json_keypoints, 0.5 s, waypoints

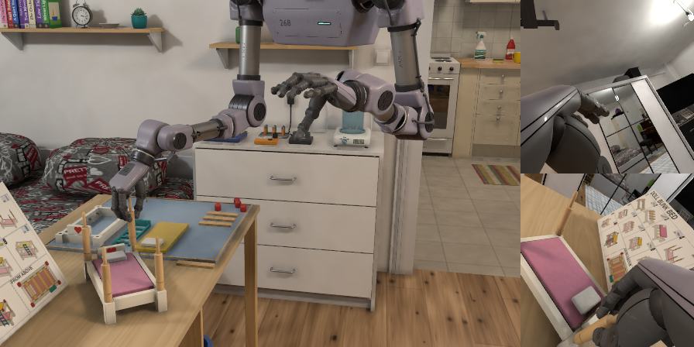R 476 -270 154, -1 0 -100, 100 -6 -1, 10, tips 15 32 124, 21 57 125, 5 58 125, -12 43 56, -28 40 51. L 476 232 478, 80 -27 -54, -56 -1 -83, 96, tips 15 12 123, 26 -105 124, 5 -106 125, -16 -106 122, -40 -102 103. Base. Camera 1362 860 679, -75 -60 -28, -62 78 0
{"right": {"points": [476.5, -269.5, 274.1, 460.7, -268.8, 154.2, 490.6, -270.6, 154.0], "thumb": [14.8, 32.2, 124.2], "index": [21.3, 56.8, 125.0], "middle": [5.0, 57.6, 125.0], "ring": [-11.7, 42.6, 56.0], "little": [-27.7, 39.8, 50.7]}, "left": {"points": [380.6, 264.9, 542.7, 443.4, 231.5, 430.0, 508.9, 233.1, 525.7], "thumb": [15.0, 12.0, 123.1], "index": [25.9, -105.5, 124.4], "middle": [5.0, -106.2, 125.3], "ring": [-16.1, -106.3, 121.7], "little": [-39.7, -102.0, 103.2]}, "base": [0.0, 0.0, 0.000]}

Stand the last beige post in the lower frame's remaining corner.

{"right": {"points": [475.5, -269.4, 254.1, 465.7, -269.0, 134.1, 485.6, -270.3, 134.1], "thumb": [14.8, 44.3, 120.5], "index": [21.3, 53.7, 124.0], "middle": [5.0, 47.7, 120.9], "ring": [-11.5, 41.7, 56.4], "little": [-27.4, 39.9, 50.6]}, "left": {"points": [381.1, 264.4, 542.1, 443.8, 230.9, 429.4, 509.4, 232.5, 525.1]}, "base": [0.1, 0.1, 0.000]}
